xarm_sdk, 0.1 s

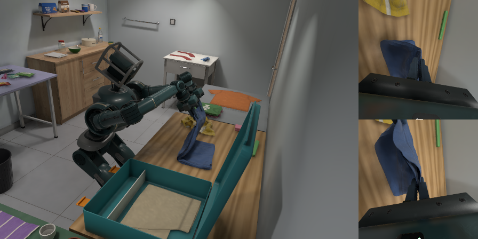R 530 -45 1030, 52 22 -83, 85 0 53, 6. L 528 96 1020, 54 0 -84, 82 -24 52, 6. Base. Camera 754 -1318 1646, -22 87 -45, 96 28 9
right.set_servo_cartesian([530.2, -44.9, 1029.9, 147.1, -10.7, 96.8])
right.set_gripper_position(50)
left.set_servo_cartesian([527.8, 96.4, 1020.4, 148.0, -7.4, 78.1])
left.set_gripper_position(44)
base.move(0.0, 0.0, 0.0)

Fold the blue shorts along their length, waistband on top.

right.set_servo_cartesian([515.6, -45.3, 1029.2, 147.4, -10.7, 96.7])
right.set_gripper_position(46)
left.set_servo_cartesian([512.0, 95.9, 1020.1, 148.3, -7.5, 78.1])
left.set_gripper_position(3)
base.move(13.2, 0.8, 0.0)
